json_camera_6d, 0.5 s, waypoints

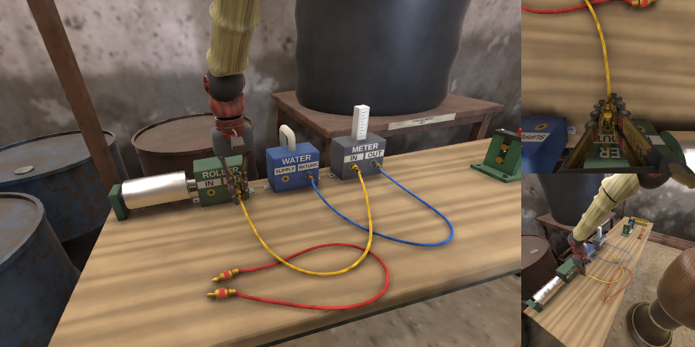R -55 53 677, 7 88 47, -95 20 -23, 11. Base. Camera 1260, -7 -88 -47
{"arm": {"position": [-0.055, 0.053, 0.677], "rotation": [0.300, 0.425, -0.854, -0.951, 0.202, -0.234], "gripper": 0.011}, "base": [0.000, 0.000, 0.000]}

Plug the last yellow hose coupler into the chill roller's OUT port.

{"arm": {"position": [-0.061, 0.043, 0.692], "rotation": [0.301, 0.434, -0.849, -0.951, 0.199, -0.235], "gripper": 0.000}, "base": [0.000, 0.000, 0.000]}
